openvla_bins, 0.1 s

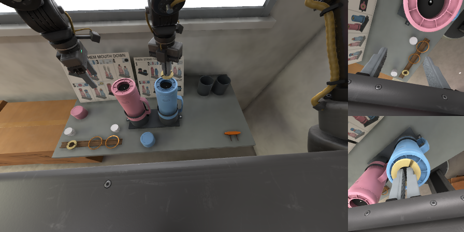R -29 -185 492, 0 50 87, 94 30 -17, 6. L -327 -152 468, 0 50 87, 33 82 -47, 70. Base. Camera 694, 0 -49 -87

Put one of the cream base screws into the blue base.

126 136 130 128 128 128 25 128 128 128 128 128 128 163 128 128 128
